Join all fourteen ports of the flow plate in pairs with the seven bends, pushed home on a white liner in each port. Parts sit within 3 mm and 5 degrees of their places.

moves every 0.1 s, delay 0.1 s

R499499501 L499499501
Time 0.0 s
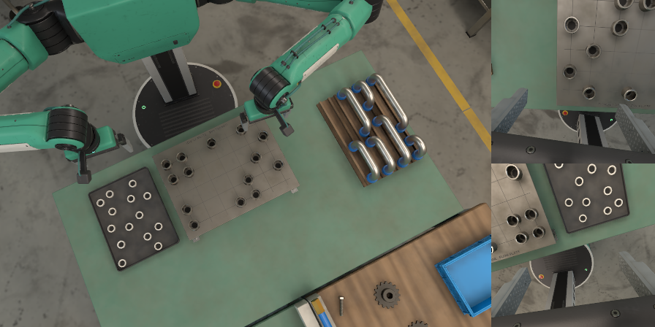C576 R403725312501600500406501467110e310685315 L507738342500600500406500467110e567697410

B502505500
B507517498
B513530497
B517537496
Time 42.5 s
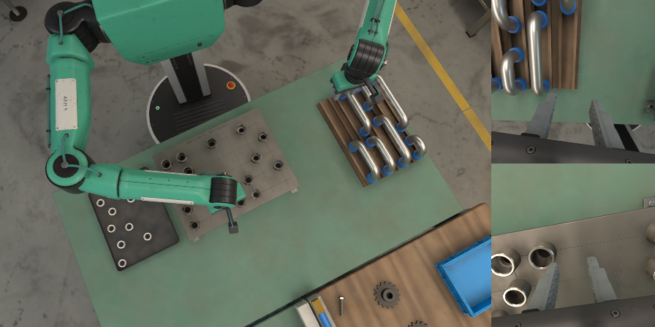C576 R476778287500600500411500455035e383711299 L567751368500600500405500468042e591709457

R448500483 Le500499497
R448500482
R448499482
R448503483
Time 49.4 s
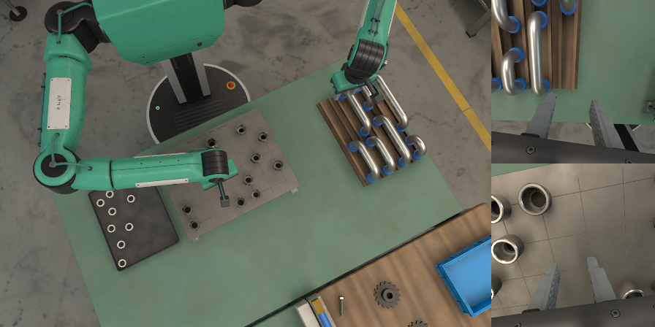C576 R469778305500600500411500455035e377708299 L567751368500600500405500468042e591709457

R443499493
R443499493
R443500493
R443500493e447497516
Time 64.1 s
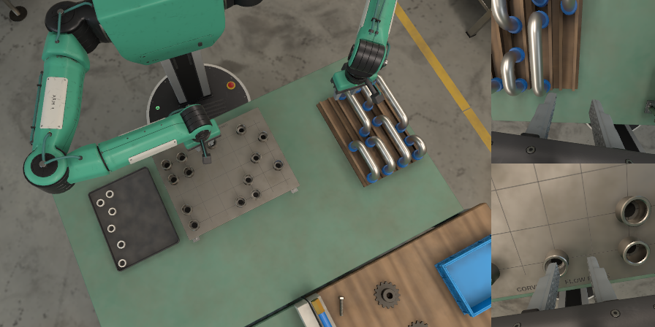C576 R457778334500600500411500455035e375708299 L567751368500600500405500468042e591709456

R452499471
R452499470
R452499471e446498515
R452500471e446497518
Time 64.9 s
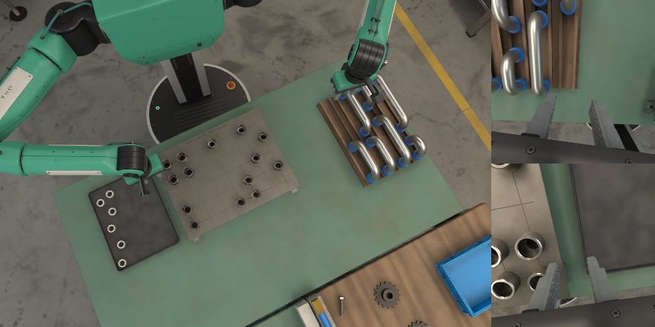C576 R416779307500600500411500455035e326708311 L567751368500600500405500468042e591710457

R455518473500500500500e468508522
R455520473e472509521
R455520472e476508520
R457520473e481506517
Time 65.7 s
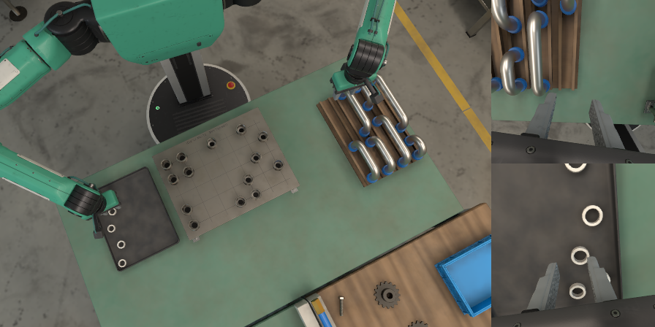C576 R381795284501600500411501455035e303713328 L567751368500600500405500468042e591709457

hold
hold
hold
hold
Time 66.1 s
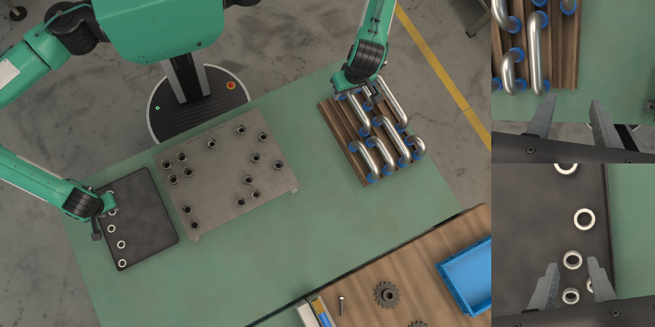C576 R380796283500600500411500455035e303714328 L567751368500600500405500468042e591709457

hold
R500504501
R500508501
R499509501
R499508501
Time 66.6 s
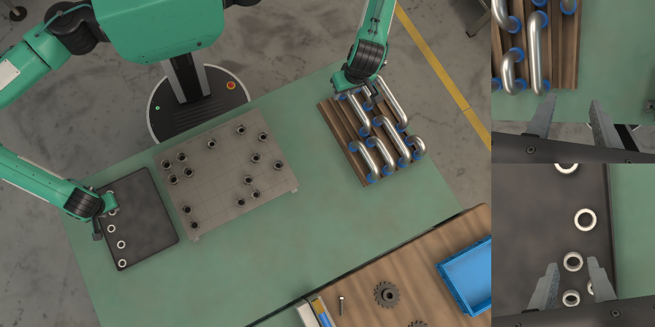C576 R380798283500600500411500455035e303715328 L567751368500600500405500468042e591709457

R500505501
hold
hold
R499499501500500500484
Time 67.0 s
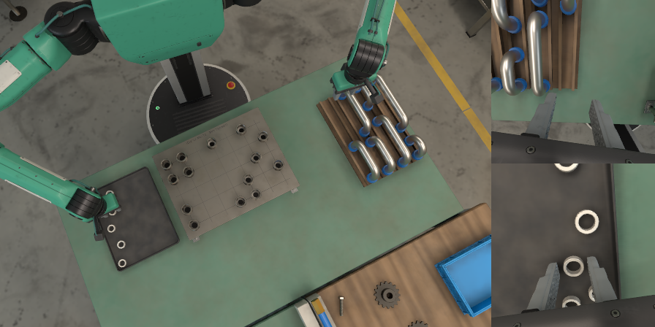C576 R380800283500600500411500455035e303716328 L567751368500600500405500468042e591709457

hold
hold
hold
R500498501
R501491501500500500494
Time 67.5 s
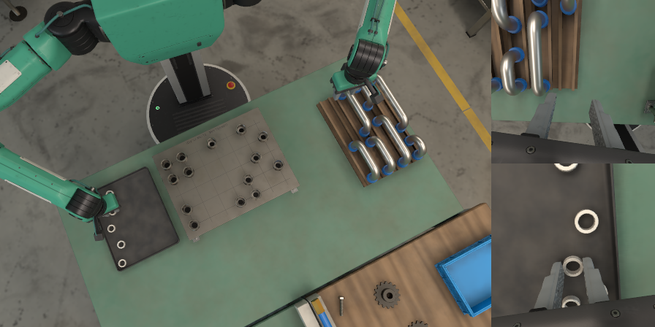C576 R380800283500600500411500455024e303715328 L567751368500600500405500468042e591709457

R505483503
R517477509
R531475515
R541476519e522491480 Le500500497
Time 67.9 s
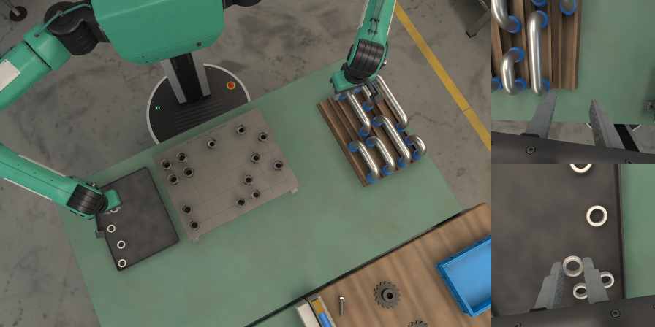C576 R385793286500600500411500455024e304714327 L567751368500600500405500468042e591709457

R546479522e526490477
R547480523500500500500e530491476
R547480523
R547480523
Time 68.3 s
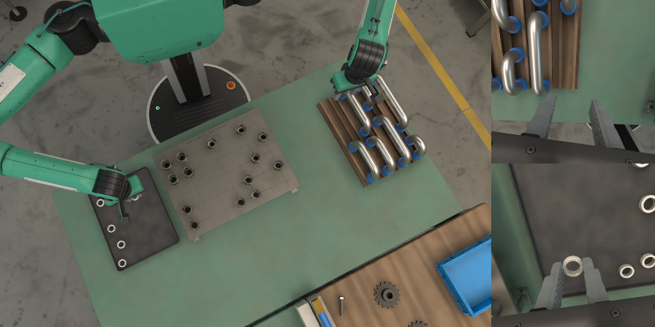C576 R405783295500600500411500455024e315710318 L567751368500600500405500468042e591709457

R548482523500500500500
R549487523
R549492524e547494479
R548497524
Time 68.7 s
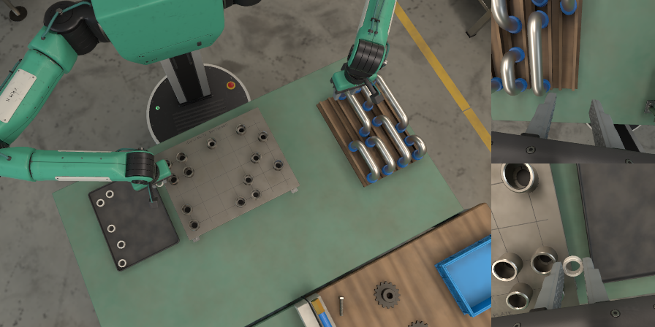C576 R427777305499600500411499455024e332708308 L567751368500600500405500468042e591709457

R546500522
R534502517
R520505511
R508503505
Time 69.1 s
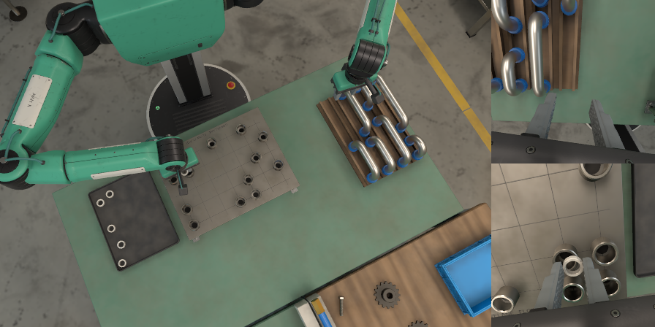C576 R444778314499600500411499455024e352707301 L567751368500600500405500468042e591710456

hold
hold
hold
hold
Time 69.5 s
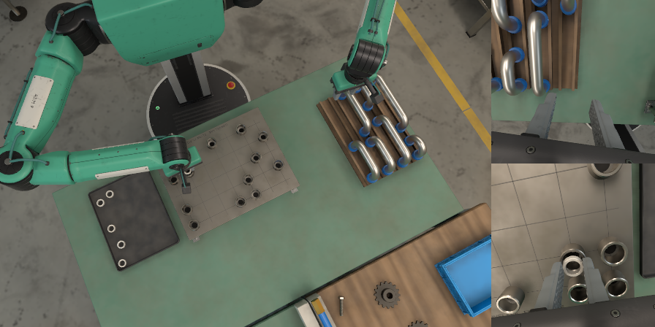C576 R446778314500600500411500455024e355708301 L567751368500600500405500468042e591710456

hold
hold
R498500500
hold
hold
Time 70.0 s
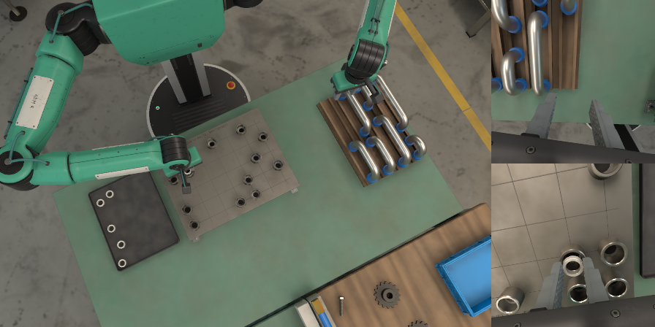C576 R446778314500600500411500455024e355708301 L567751368500600500405500468042e591710456

hold
R499502501
R499505501
R499506501
R499505500
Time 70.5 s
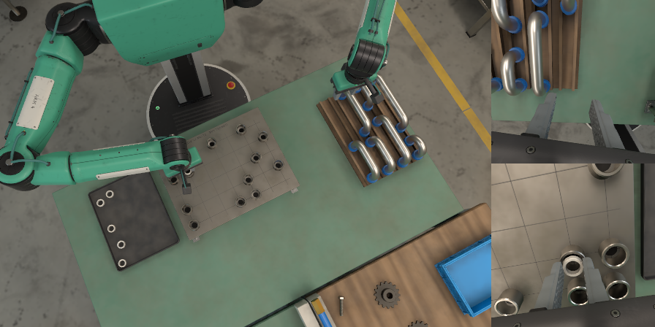C576 R446780314500600500411500455024e355709301 L567751368500600500405500468042e591710456

R499503500
R499501501500500500511
hold
hold
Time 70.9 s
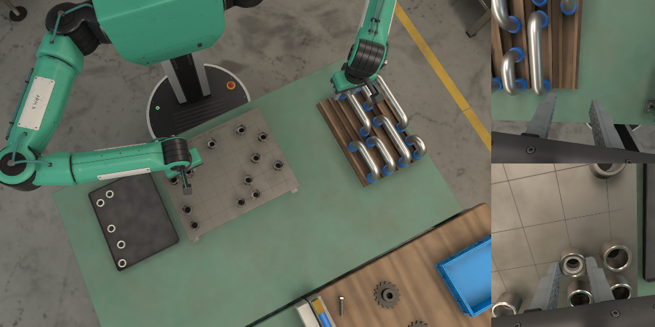C576 R446781314500600500411500455036e355710300 L567751368500600500405500468042e591710456

hold
R498498500
R496493498
R491488493
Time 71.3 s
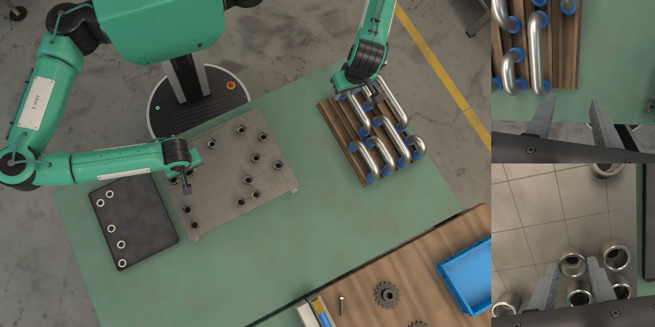C576 R445781314499600500411500455035e355710300 L567751368500600500405500468042e591710456

R481489483
R472493474
R466496467
R463499464
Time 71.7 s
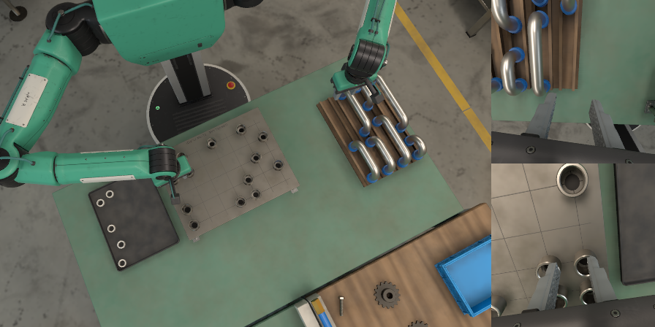C576 R437777305500600500411500455035e347708303 L567751368500600500405500468042e591710456

R462502464e468501512
R462504464e471501512
R464509464e478504510
R464514465e479508510
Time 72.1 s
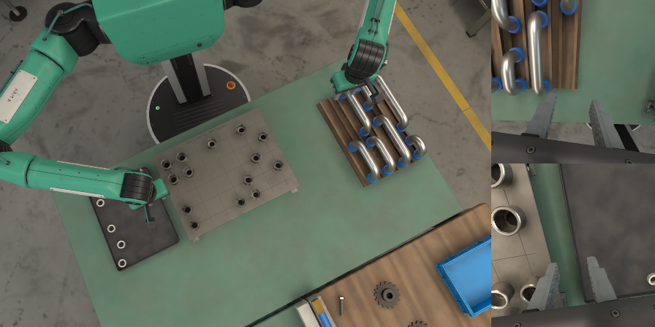C576 R421778288500600500411500455035e332708308 L567751368500600500405500468042e591710457

R464517466e482509509
R464517465e485508508
R465517465e490507506
R466518467e491507505
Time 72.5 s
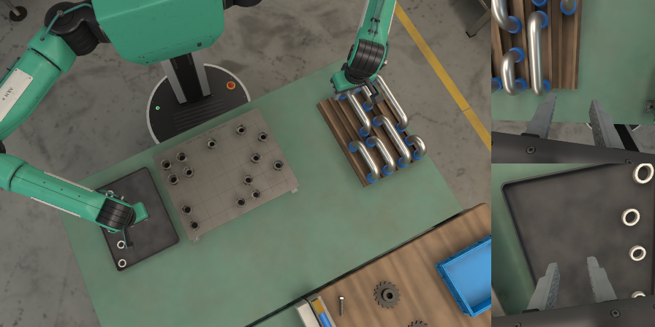C576 R406786272500600500411500455035e324712312 L567751368500600500405500468042e591710457

R466517467
R469516469
R477514478
R486510488
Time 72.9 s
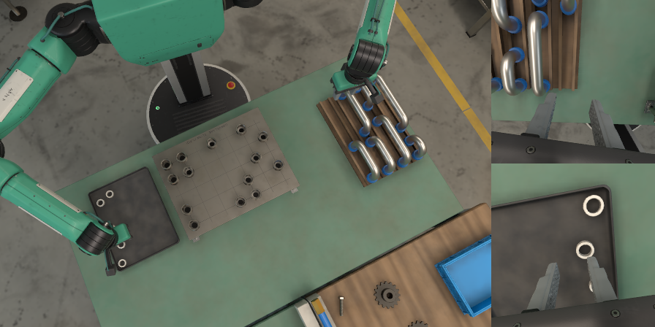C576 R392794258500600500411500455035e321715314 L567751368500600500405500468042e591710457

R494504495
R498500499
hold
hold
hold
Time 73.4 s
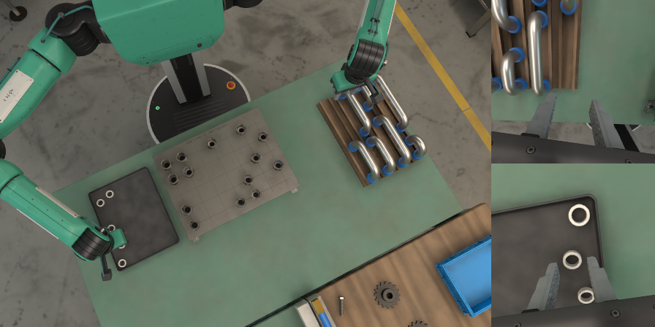C576 R389796256500600500411499455035e321716314 L567751368500600500405500468042e591710457

hold
hold
R500499501
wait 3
R500504501
R500509501
R499510501
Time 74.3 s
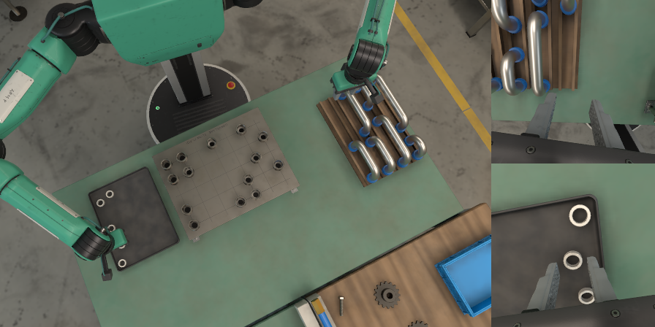C576 R390796256500600500411499455035e321717314 L567751368500600500405500468042e591710457

R499507501
R500504501
hold
hold
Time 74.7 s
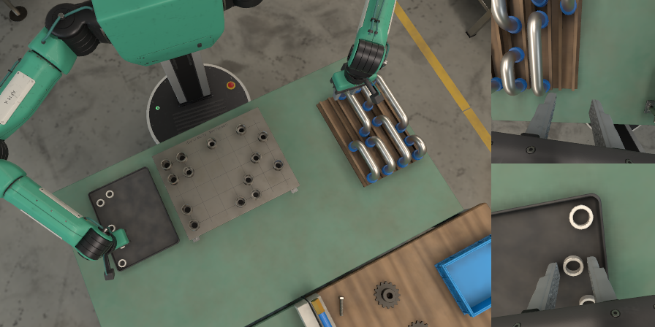C576 R390800256500600500411499455035e321718314 L567751368500600500405500468042e591710457

R499499501500500499484
hold
R499499501500500500500
hold
